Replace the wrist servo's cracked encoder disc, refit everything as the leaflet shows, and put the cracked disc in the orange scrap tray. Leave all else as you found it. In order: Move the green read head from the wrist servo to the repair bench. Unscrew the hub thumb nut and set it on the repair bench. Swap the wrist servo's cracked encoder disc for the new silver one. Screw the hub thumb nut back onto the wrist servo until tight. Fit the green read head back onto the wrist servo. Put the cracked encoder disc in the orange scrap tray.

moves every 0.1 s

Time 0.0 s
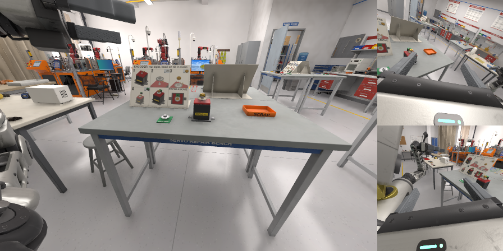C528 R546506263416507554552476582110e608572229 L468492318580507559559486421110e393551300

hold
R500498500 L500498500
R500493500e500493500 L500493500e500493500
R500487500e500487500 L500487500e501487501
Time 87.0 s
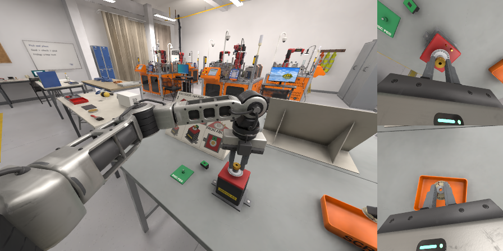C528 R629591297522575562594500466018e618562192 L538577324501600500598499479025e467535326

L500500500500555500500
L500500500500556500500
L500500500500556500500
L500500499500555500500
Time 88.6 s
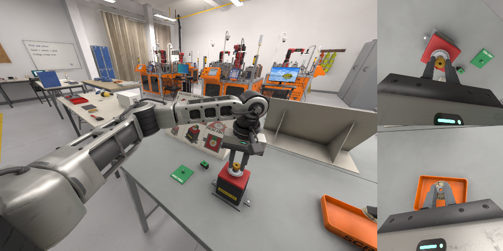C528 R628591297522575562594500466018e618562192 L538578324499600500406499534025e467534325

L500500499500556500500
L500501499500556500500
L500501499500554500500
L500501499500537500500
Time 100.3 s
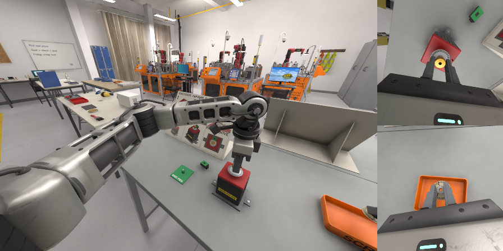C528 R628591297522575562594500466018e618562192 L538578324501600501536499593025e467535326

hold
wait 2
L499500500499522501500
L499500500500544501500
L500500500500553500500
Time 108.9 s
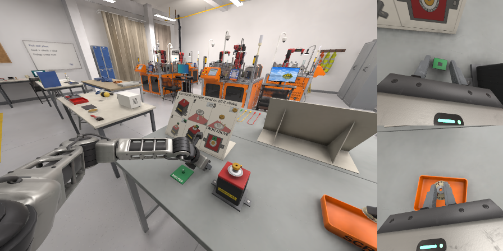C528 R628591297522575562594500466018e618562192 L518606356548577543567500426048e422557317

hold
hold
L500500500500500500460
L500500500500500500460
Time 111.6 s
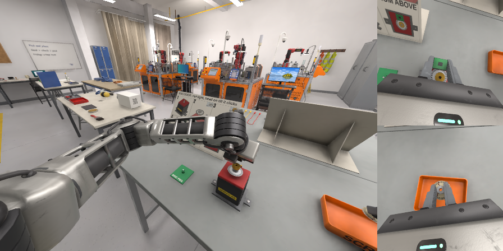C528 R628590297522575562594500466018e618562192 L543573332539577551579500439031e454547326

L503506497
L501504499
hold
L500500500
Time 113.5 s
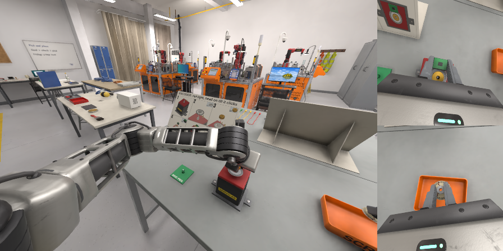C528 R629590297522575562594500466018e618562192 L544580331539577551579500439031e455551325

L500501500
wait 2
L500502500
L500505500
L500507500
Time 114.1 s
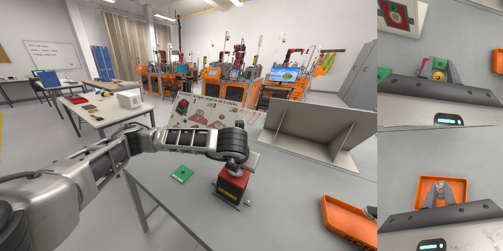C528 R628590297522575562594500466018e618562192 L544580331539576551580500439031e455551325

L500510500
L500512500
L500515500
hold
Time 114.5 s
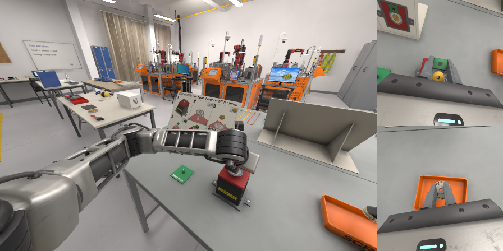C528 R629590297523575562594500466018e618562192 L544580332540575553580500439031e455552325

hold
L500517500
L500519500
L500521500
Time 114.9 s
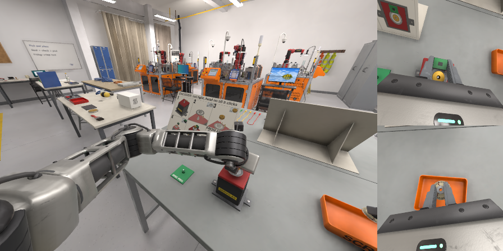C528 R629590297523575562594500466018e618562192 L544580332541574553580500439031e455552325

L500522500
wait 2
L500519500
L500516500
L500514500
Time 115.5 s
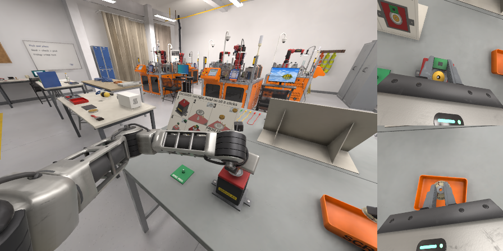C528 R629590297523575562594500466018e618562192 L544580332541574553580499439031e455552325

L500511500
L500508499
L500505499
L500502499e501495501
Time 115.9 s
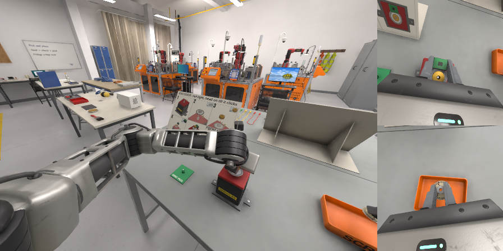C528 R629590297522575562594500466018e618562192 L544580331540575552580500439031e455552325

L500499499
hold
hold
hold
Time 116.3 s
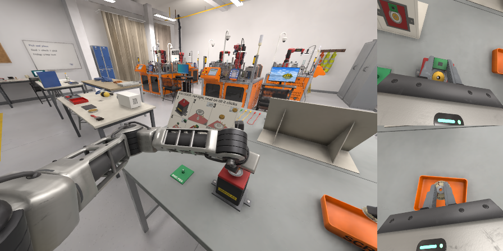C528 R628590297522575562594500466018e618562191 L544580331540576551580500439031e455551325

R500506499 L500498499499500501519
R500512499
R500519500 L500494500
R499524501 L499490500
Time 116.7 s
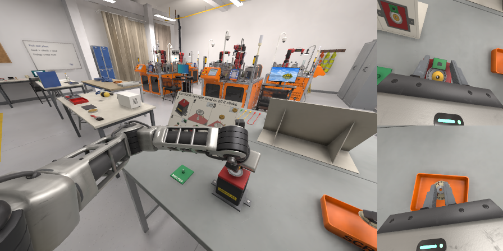C528 R629596297522575562594500466018e617564191 L544578331539577551580500439050e455550325

R499524500 L498480500
R500520499 L494471500500501500510
R501515500 L486465501
R500512500 L476464502499501501500
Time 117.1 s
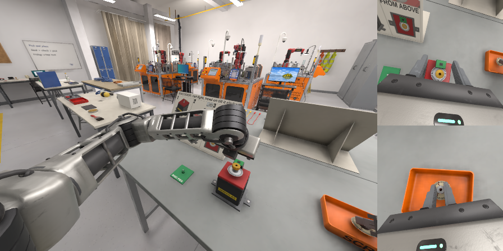C528 R629604297522575562594500466018e616566190 L539566331540577550579500439060e453545326

R500508500 L467468502
R500504500 L460473502499501501500
L455479502
R499501500 L453483502499501501500
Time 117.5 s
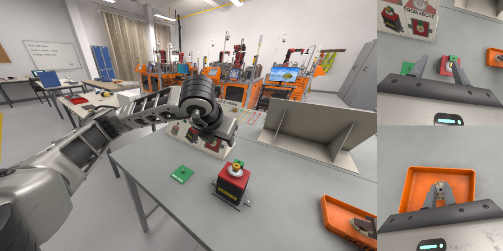C528 R629606297522575562594500466018e616567190 L522554332540578549578500437060e439539326

L453487502
L457489503499501501500
L467493502
L479496501
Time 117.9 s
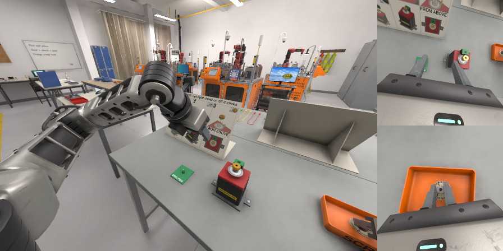C528 R628606297522575562594500466018e616567190 L507550332540579548577500436060e421538320

L490498501
hold
hold
hold
R501500500500500500514
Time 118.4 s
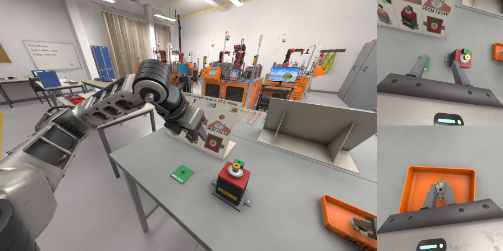C528 R628606297522575562594500466018e616567190 L504550333539579547577500436060e418537319

hold
hold
hold
hold
R500496500
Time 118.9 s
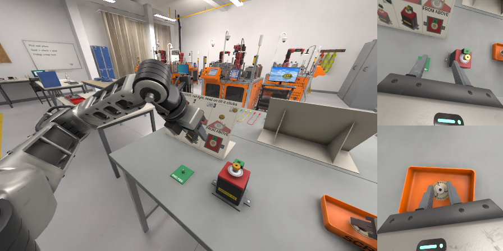C528 R629606297522575562594500466032e616567190 L504550333539579548577500436060e418537319

R499489500
R499478498
R498469495
R496462488
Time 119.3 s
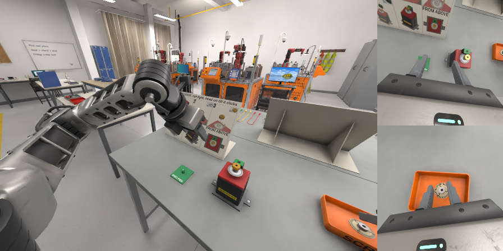C528 R628595295522575562594500466032e617564190 L504550333539579548577500436060e418537319

R492461480500500500518
R490463473
R489470469
R491479474
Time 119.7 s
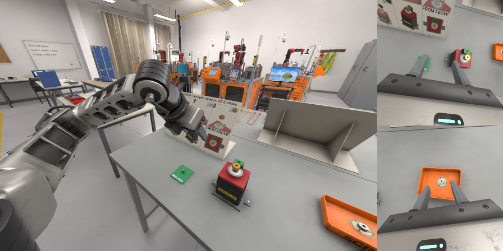C528 R624581283523575562594500466050e619552180 L504550333539579548577500436060e418537319

R493487483
R496495492
R499499498
hold
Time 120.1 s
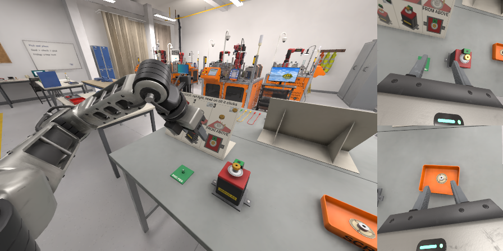C528 R622579280523575562594500466050e619546175 L504550333539579548577500436060e418537319

hold
hold
hold
hold
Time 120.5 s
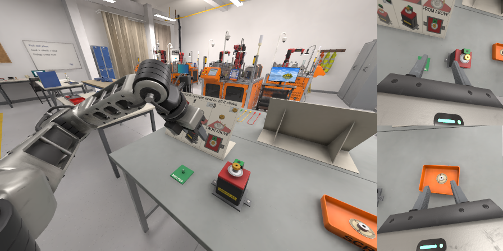C528 R622579280523575562594500466050e619546175 L504550333539579548577500436060e418537319

hold
hold
hold
hold
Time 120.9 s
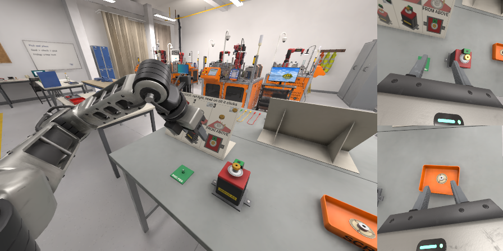C528 R622579280523575562594500466050e619546175 L504550333539579548577500436060e418537319

done
